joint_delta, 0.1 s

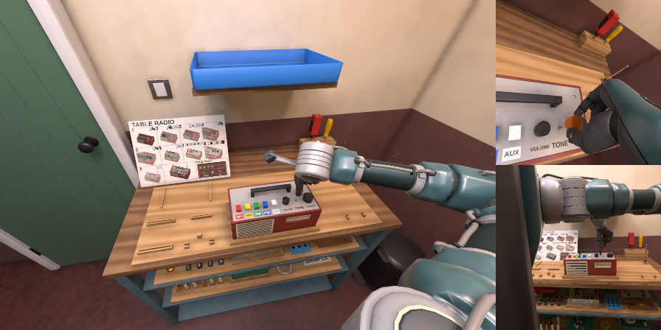R joints 86 94 -89 134 51 -89 93, 390 -396 195, -1 0 -100, 61 -79 0, 9, tips 15 30 124, 15 64 125, 7 45 63, -10 43 56, -22 42 51. Torso joints 724. Base. Head -31 40. Camera 126 -48 636, 66 -39 -64, -51 -86 0

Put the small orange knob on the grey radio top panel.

R474501479498469542511491t501510498i501489497m500500500r500499500l501499500 B500500500
